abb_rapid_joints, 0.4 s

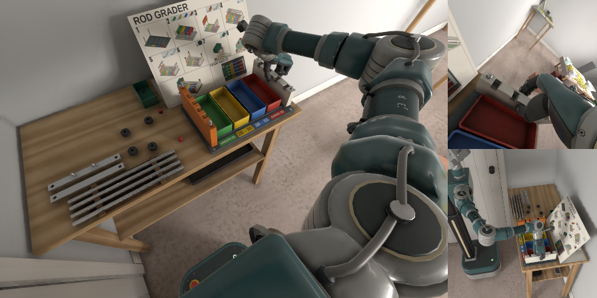R joints 80 67 -91 85 -130 93 -69, 528 -513 80, 0 -4 -100, -2 -100 4, 16, tips 15 33 124, 24 64 125, 7 64 124, -10 43 56, -22 42 51. Torso joints 638. Base. Head -32 59. Camera 111 -42 564, 44 -27 -86, -53 -85 0
MoveAbsJ [80.1,67.5,-91.0,84.7,-130.0,93.3,-68.9], vmax, fine, tool0;
g_MoveTo 16.1;
Set_thumb [15.2,32.6,123.6];
Set_index [23.6,63.5,125.0];
Set_middle [6.9,63.9,124.4];
Set_ring [-10.1,43.3,55.5];
Set_little [-22.0,42.2,50.7];
Set_torso [638.2];
Set_base [0.0,0.0,0.0];
Set_head [-32.0,58.6];

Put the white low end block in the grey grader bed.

MoveAbsJ [80.9,66.8,-94.3,83.8,-129.3,91.0,-67.5], vmax, fine, tool0;
g_MoveTo 1.5;
Set_thumb [17.1,45.7,119.5];
Set_index [22.6,55.6,123.0];
Set_middle [5.9,56.9,121.4];
Set_ring [-10.2,43.6,55.4];
Set_little [-21.5,41.7,51.1];
Set_torso [635.8];
